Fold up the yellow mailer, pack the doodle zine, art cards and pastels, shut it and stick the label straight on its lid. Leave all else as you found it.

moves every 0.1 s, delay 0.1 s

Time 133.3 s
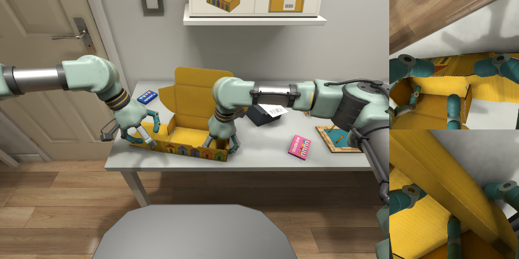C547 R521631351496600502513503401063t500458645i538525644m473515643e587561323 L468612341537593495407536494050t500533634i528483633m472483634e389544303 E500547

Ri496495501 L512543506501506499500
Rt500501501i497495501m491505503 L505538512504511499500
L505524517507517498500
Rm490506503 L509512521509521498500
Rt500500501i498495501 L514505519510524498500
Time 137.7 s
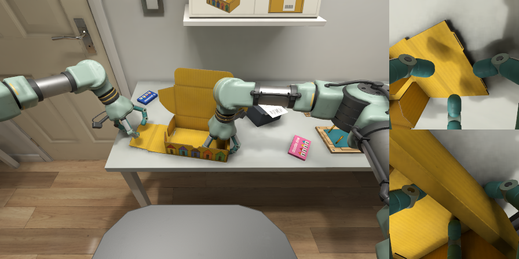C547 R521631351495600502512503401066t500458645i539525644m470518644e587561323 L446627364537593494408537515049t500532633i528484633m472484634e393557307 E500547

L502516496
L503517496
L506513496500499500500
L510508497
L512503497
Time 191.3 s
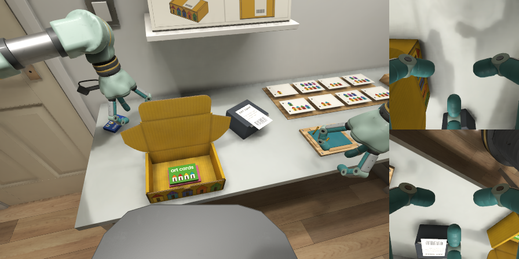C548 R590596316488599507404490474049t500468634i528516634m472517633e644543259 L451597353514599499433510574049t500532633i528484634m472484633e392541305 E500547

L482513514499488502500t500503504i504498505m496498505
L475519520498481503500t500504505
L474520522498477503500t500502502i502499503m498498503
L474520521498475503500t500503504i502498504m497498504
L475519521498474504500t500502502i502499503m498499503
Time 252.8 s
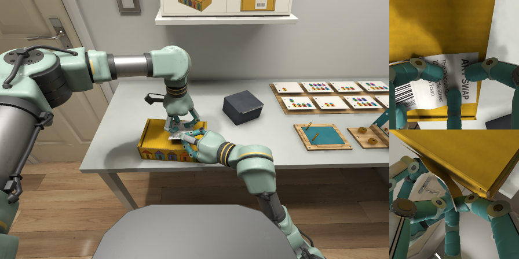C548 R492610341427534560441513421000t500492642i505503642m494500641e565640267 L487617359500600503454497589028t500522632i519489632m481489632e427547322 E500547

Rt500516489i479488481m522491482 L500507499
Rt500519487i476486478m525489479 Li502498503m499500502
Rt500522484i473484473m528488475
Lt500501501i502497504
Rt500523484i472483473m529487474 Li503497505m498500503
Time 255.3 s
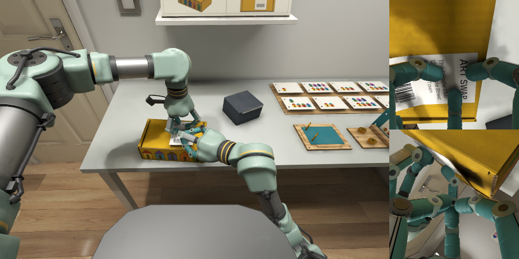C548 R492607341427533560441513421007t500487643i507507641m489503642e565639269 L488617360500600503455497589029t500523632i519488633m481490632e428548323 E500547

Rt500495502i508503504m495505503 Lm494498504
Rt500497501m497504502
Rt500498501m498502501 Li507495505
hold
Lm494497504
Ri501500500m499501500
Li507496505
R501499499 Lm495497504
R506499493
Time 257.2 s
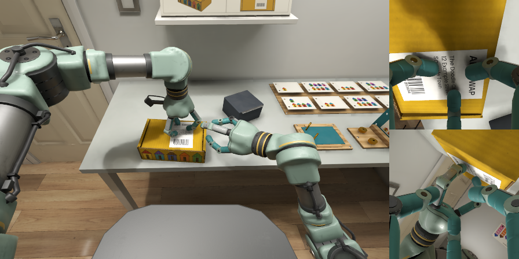C548 R513600344427534560441513421041t500471647i525514646m475514646e586633272 L488615355500600503455497589037t500523633i525486637m476486637e426546321 E500547

R530478545t500497500i503502500e517475530 L502506464i494503496m505503496
R522483534e512481523 L501515476
R513489521e506489514 L500518487
L499514494
L499506497
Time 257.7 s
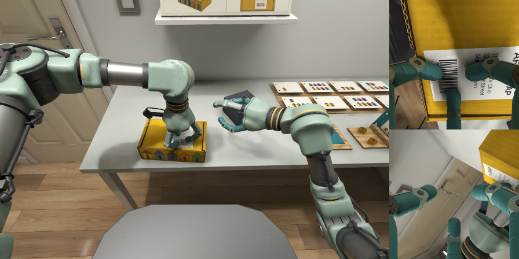C548 R522594358427534560441512420049t500468647i528516646m472516646e592624282 L489618345500600503455497589029t500523632i520489632m481489632e423544321 E500547

L497494497t500501500i499500500m501501500
L493481497t500497498i494503497m506503497
L484468497t500493497i489506494m511506494
L473458497t500491495i488507492m512507492
L461460496t500496498i495503497m505503497
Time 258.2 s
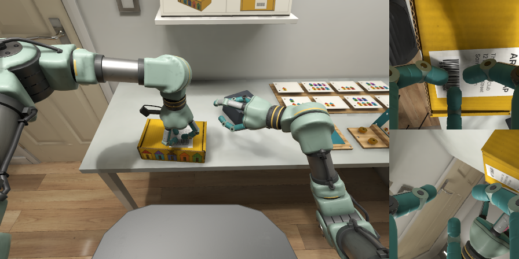C548 R522594358427533560441512421049t500468647i528516646m472516646e592624282 L486613344500600503454497589014t500518630i512493628m488493628e422542320 E500547

L451466496t500504502i506496503m494496503
L445474496t500512505i515491507m485491507
L441479496t500507504i510494506m490494506
L440482496t500510503i512493504m489493504
L440483496t500502500i504498501m496498501
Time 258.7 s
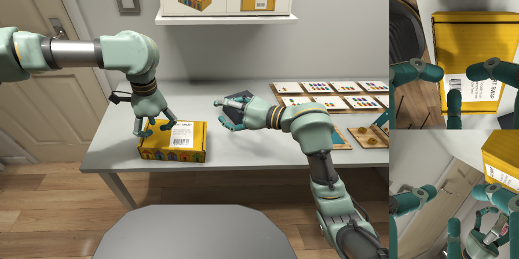C548 R522594358427533560441513421049t500468647i528516646m472516646e593624283 L468602343500600503454497589030t500524632i520489632m480489632e406535312 E500547

L440483495t500507501i507496501m492496501
L443484496m495497501
L457488496
Lt500502500
Li501499500
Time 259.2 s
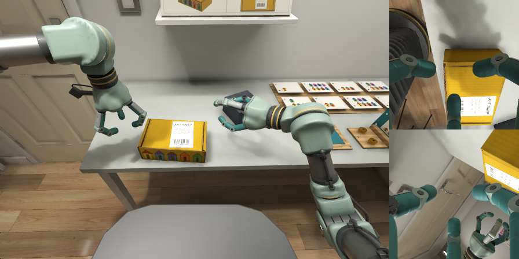C548 R522593358427534560441513421049t500468647i528516646m472516646e593624283 L448596341500600503454497589047t500532634i527484633m472484633e390534301 E500547

hold
R501499499
hold
hold
hold
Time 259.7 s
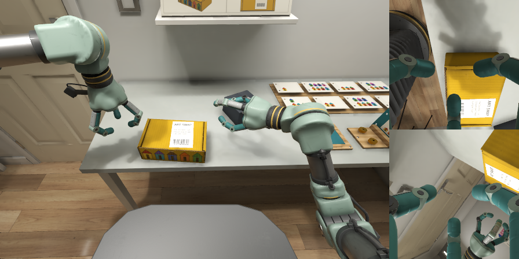C548 R522594358427534560441513421049t500468647i528516646m472516646e593624283 L446596341500600503455497589049t500532633i528484633m472484634e388534299 E500547

hold
hold
hold
hold
hold
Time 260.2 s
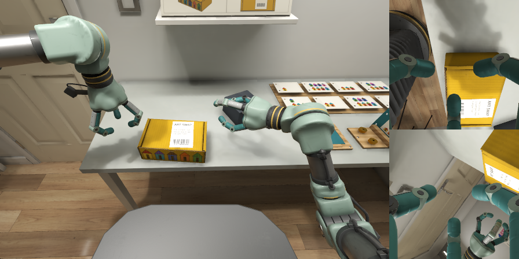C548 R522594358427534560441513421049t500468647i528516646m472516646e593624283 L446596341500600503455497589049t500532633i528484633m472484634e388534299 E500547

done
